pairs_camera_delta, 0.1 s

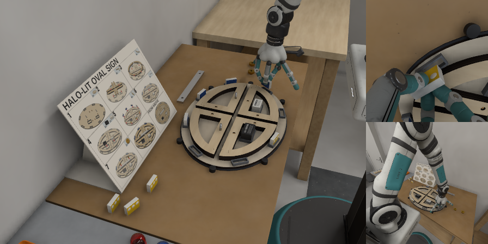R 320 -162 1412, -4 81 59, -85 29 -45, 11, tips 0 -10 146, 112 -36 129, 8 13 146, -8 13 147, -112 -36 129. Base. Camera 786, -1 -80 -60

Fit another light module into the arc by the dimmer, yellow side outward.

position x=+1 y=+7 z=-1 rotation rx=-0.3 ry=-0.8 rz=-0.8 grip=-11 thumb thumb_x=+0 thumb_y=+10 thumb_z=-6 index index_x=+0 index_y=+0 index_z=+0 middle middle_x=-4 middle_y=-8 middle_z=-5 ring ring_x=+3 ring_y=-8 ring_z=-3 little little_x=+0 little_y=+0 little_z=+0 | base forward=+0 left=+0 turn_left=+0.0
